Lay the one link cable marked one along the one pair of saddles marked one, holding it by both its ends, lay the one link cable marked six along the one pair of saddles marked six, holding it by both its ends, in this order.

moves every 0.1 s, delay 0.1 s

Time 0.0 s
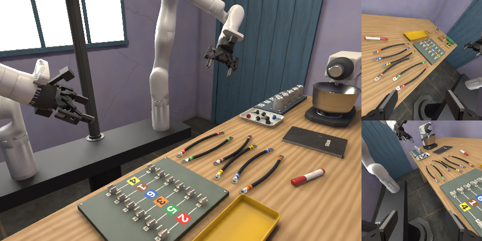C524 R435563413563556554545530416085e354468423 L540552493472564429409459499085e491467550

hold
R503501500 L501502499
R509502501499500500500 L502504497500501499500
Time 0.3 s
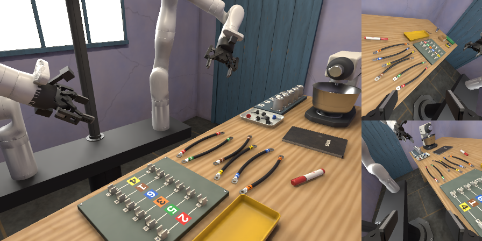C524 R435563413563556554544530416085e355468423 L540552492472564429409459499085e491467550

R520505503498499500500 L505509494500502498500
R530508504496499500488 L508513492501503496489
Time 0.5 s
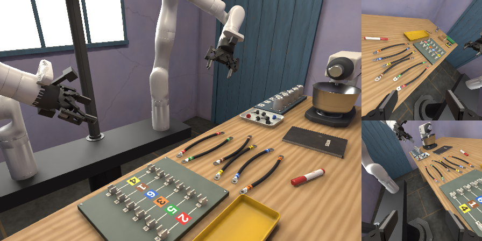C524 R439564414563556553545529416085e356468422 L541554491472565429408461501085e493468550

R539511505495498501500 L511518489501505494500
R545512506493498501485 L513520487501506492478
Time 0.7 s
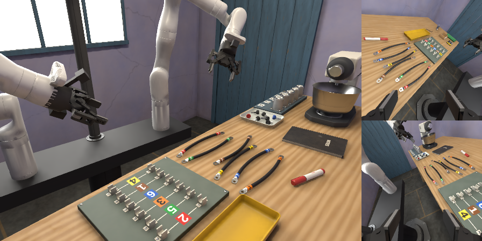C524 R448566415562559552546527416073e359469420 L543557489472566431406465504085e496468549

R550513506492498500500 L514523486501507492500
R550513507491498500486 L513522486501507491476
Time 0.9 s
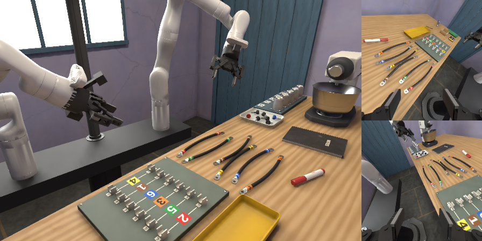C524 R459569417560562550548522415063e364471417 L546563486472569433405470509065e500469548

R550513505490498501500 L514522486502507490500
R550512506490498501485 L514522487502508490487
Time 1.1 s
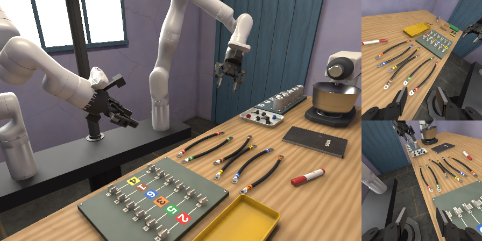C524 R470572418559566547550517415052e371472415 L549568483474571435404477514053e504470547

R550513506490498500500 L514522486502509489500
R550513507490497500485 L514523486502508489486
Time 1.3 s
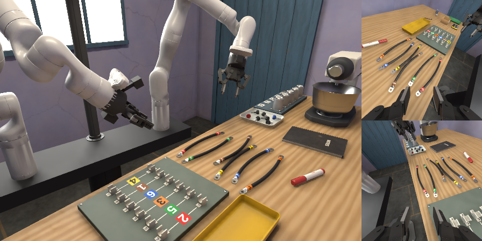C524 R481575420558569544552511415040e378475414 L553573480475574438403484521042e508472545

R550513506489497500500 L514522486501508489500
R550513505489498500495 L514522487501508490495
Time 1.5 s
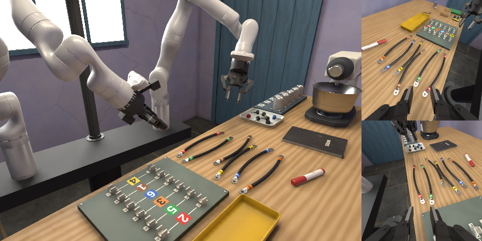C524 R492578421556572540554504416029e386478414 L556578477477577440404492527031e512473544

R550514506490498500500 L513522487502508490500
R550515505491498500500 L513523487502507490500
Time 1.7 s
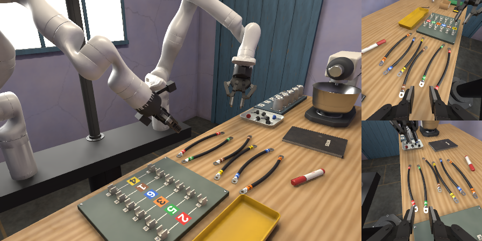C524 R503581423555575536556498417028e394481415 L559583474479579443406499533029e515475542

R550518504491498501500e543522513 L514523487501507491500
R548519504492498501500e543525515 L514523487501507492500
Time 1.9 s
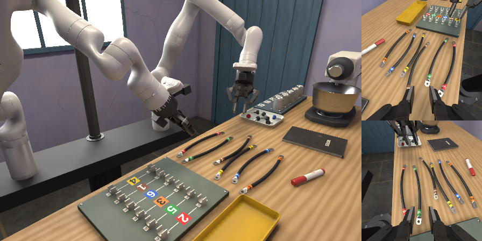C524 R514585424554578532558494418028e404487418 L562588471481581445408504539029e519477540

R544522504493498500500 L513522488501505492500
R540524502494499499500 L511520489501504494500
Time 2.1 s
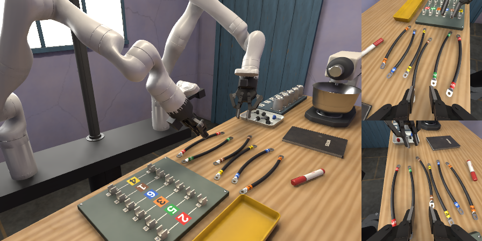C524 R524590425553580529559490420028e413493421 L565593468483583446410509543029e523479538

R532523501496500499500 L510517492501502496500
R524520500498500500500 L508514493
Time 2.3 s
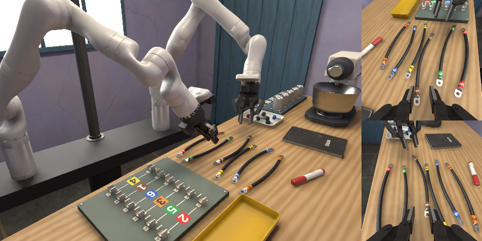C524 R531595426553580527560488421028e419498422 L567597466484584447411512545029e526481536

R515516499 L505509495
R509511499 L504506497
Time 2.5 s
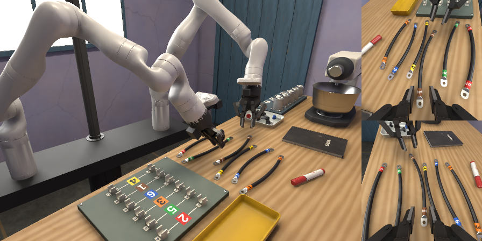C524 R535599426552581527560488421028e423502422 L569599465485584447411512545029e528482535

R504506499 L502503499
L500501499
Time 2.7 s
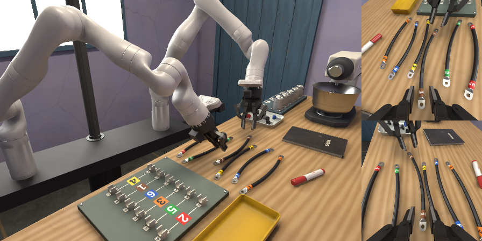C524 R536600426553581527560487421028e424504422 L569600465485584447411512545029e528482535

R500500499 L500500500
hold
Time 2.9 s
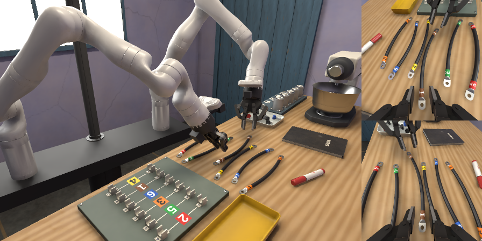C524 R536600426553581527560487421028e424504421 L569600464485584447411512545029e528482535

hold
hold
R500504499 L501504500
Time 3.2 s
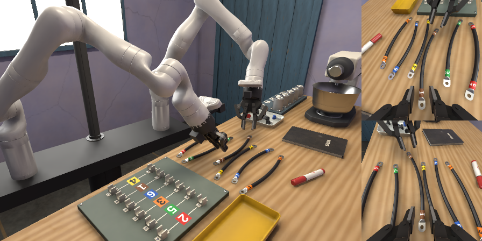C524 R536600426553580527560487421028e424504421 L569600464485584447411512545029e528482535

R500509499500501500500 L501509500
R501516498 L502515499
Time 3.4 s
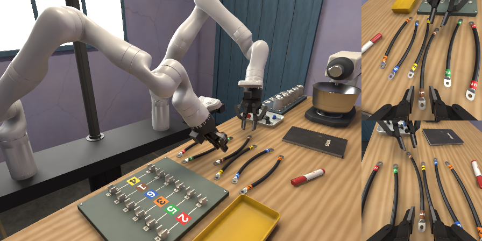C524 R536602426553581526559487420028e424504421 L569602464485584447411512545029e530483535

R501517498 L502517499500499500500
R501516497 L502516500
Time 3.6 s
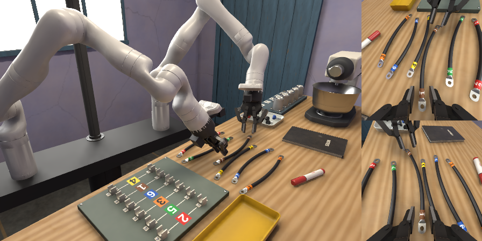C524 R537606425553581526559487420028e426506420 L570606464485584447411512544029e532485534

R500513498 L501512500
R501508499 L501509500
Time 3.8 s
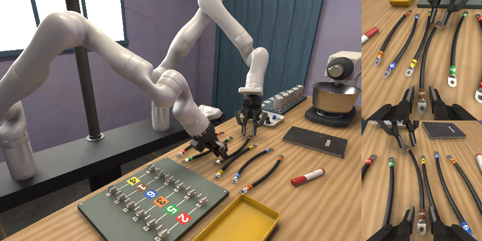C524 R537609425553580526559487420028e426507419 L570609464485584447411512544029e534486534

R500505499 L500505499
L501502500
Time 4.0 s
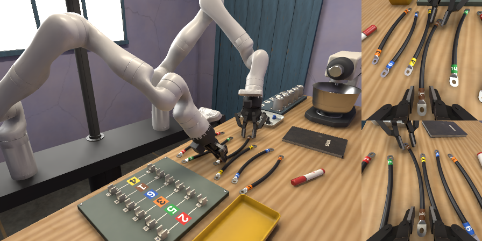C524 R537610425553580526559487420028e427508419 L570610464485584447411512544029e535487534

R500501500 L500501500
R500501500500501500500
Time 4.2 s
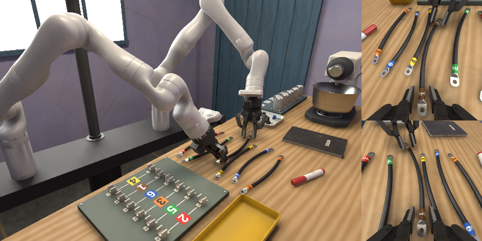C524 R537610425553580526559487420028e427508419 L570610464485584447411512544029e535487534

R500501500500501500472 L500501500500500500471
hold
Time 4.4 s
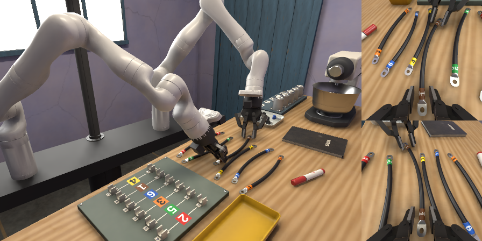C524 R537610424554580526558487420028e427508419 L570610464485584447411512544029e535487534

hold
hold
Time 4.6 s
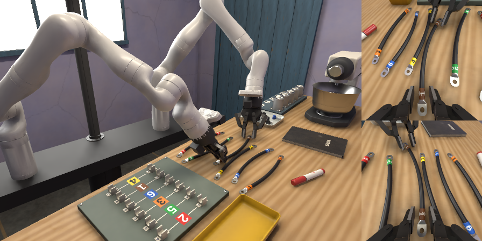C524 R537610425554580526558487420016e427508419 L570610464485584447411512544022e535487534

hold
hold
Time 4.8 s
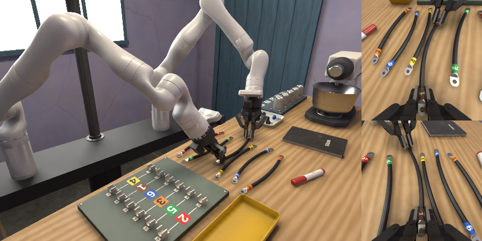C524 R537610425554580526558487420011e427508419 L570610464485584447411512544011e535487534

hold
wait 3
R500495500 L499494499
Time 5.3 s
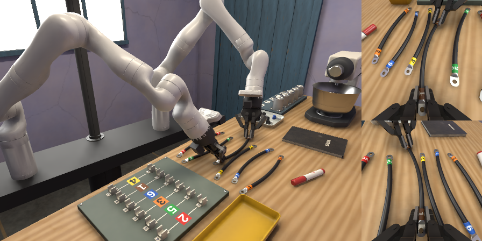C524 R537610425554580526558487420011e427508419 L570610464485584447411512544011e535487534

R499487499 L499487499
R497472498 L497474497
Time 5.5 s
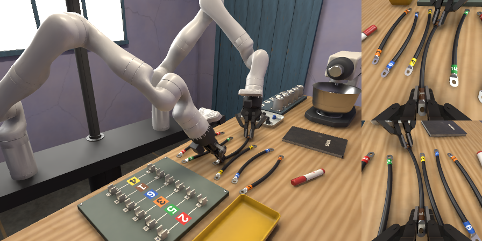C524 R536608424553580526558487420011e426507419 L570608464485584447411512544011e533486534

R493463495 L493466495
R481465487500499500500e480478500 L481465487
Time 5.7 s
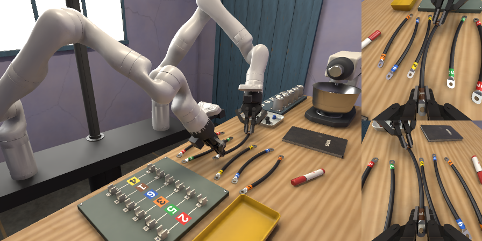C524 R535600423554580526558487420011e422502420 L569600463486584447411512544011e528482535

R469474479 L469472478500501500500
R461485471500498500500 L460484472500503500500
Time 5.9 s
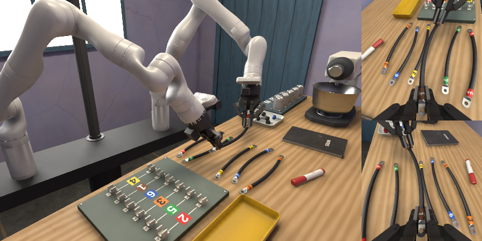C524 R528594419554580526558487420011e417497419 L562594458485584447411512544011e522479534

R458493472500497500500 L459494471500504500500
R457500472501496501500 L459500470500505501500
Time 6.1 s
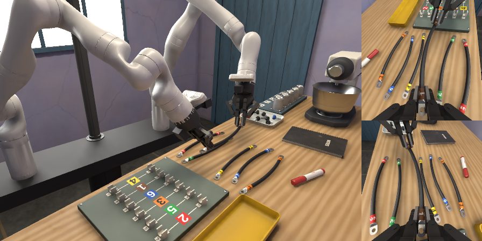C524 R519592412553580526560486421011e410493414 L553592452483584448413512547011e518477532

R456501471501496500500 L458499469499506500500
R456500470501495500500 L457500469499507500500
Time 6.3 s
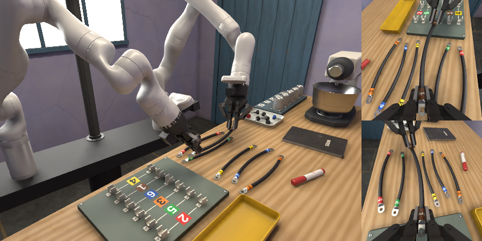C524 R510592405553580528562486423011e404490409 L544592444481584448415512551011e515477529

R456501471501495501500e476492482 L457501470500507500500
R457500471500495501500e477494485 L458501470500508500500
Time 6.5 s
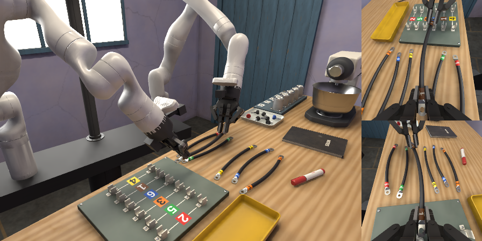C524 R500592399552580530565487425011e398488405 L535592438478584450418512555011e514476526

R456501471500495500500e477495483 L458500470500508500500
R456500471501495500500 L458500469500507500500
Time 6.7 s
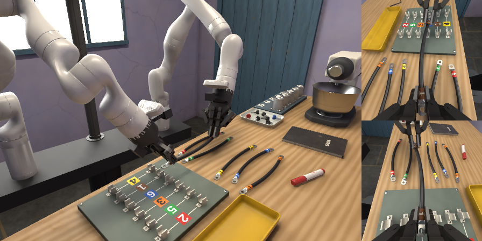C524 R490592392551580532567486428011e393486401 L526593431475584451421512561011e512477522

R456501470501495501500 L458501469500506500500e489502479
R456501470500496501500 L457501470499505500500
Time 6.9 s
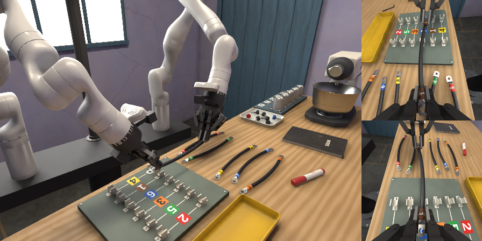C524 R481592385549580534570487430011e388486397 L516593424473584453424512564011e510478517

R457502471500497500500 L458501470499504500500
R460504472 L460503472500503500500
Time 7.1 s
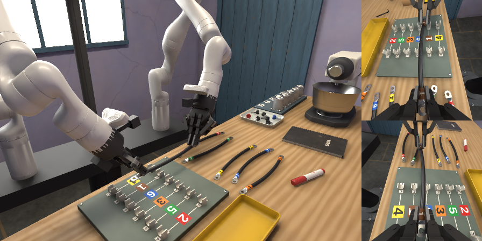C524 R471593379549580534571486431011e383485394 L507593417471584453426512566011e508478513

R464506475 L464505475500502500500
R471508481501499501500 L472506480
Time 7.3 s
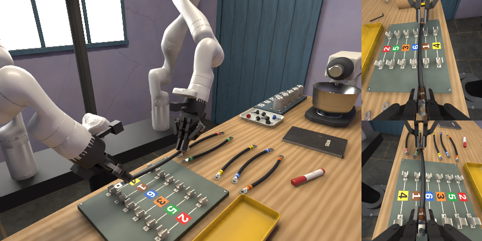C524 R463594373549580535572486431011e379485391 L499594411471584454427512568011e506479508

R478508484 L478508485
R486508489 L485507490
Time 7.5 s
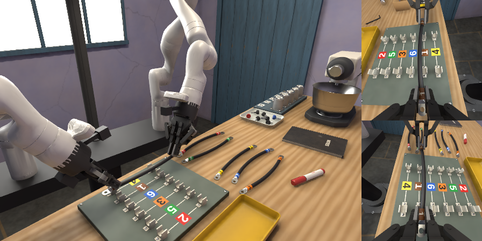C524 R458596369548580536572487432011e377486389 L494596407471584454427512568011e504480505

R491506494 L491505494
R496503498 L497502497
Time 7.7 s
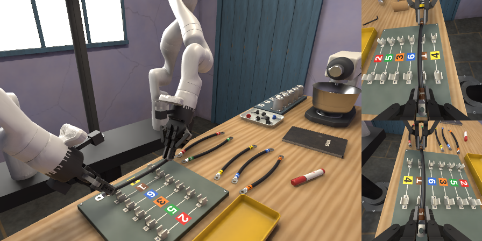C524 R456597368548580536572487432011e376487387 L492597406471584454427512568011e504481503

R499501499
hold
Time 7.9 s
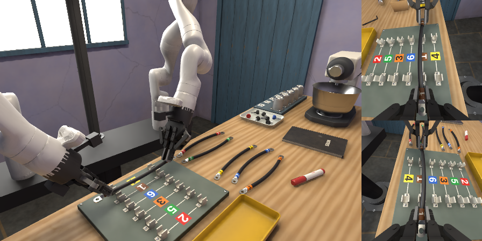C524 R456597367548580536572487432011e376487387 L492597406471584454427512568011e504481503

hold
R500503500e504501501 L500503500
R500507500 L499507500
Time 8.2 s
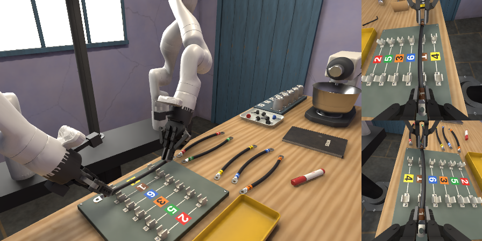C524 R456597367548580535572487432011e377487388 L492597406471584454427512568011e504481503

R500511500 L499512501
R500512500 L499512500
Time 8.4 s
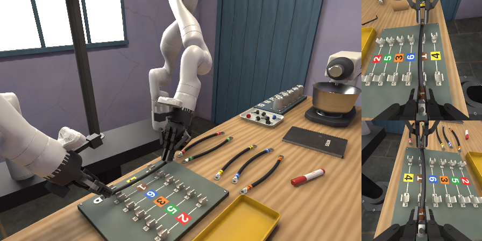C524 R456600367548580536572487432011e377488387 L491600406471584454427512568011e505482502

R500511500 L500511500
R500508500 L501508500
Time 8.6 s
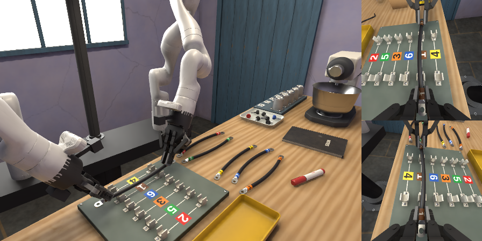C524 R456602367548580536572487432011e378489385 L491602406471584454427512568011e506483501

R500506500 L500506500
R500504500499500500515 L500504500500500500515
